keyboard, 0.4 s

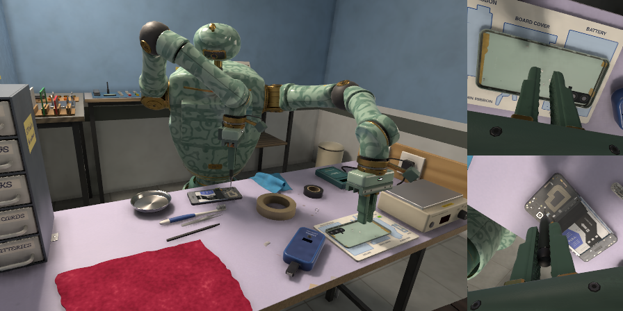R 11 322 808, -1 100 -1, -21 -1 -98, 11. L 344 366 604, 3 99 -12, -88 -3 -47, 12. Base. Camera 419, 2 34 94, 100 -5 0

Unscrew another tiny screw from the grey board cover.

R> f5 x11
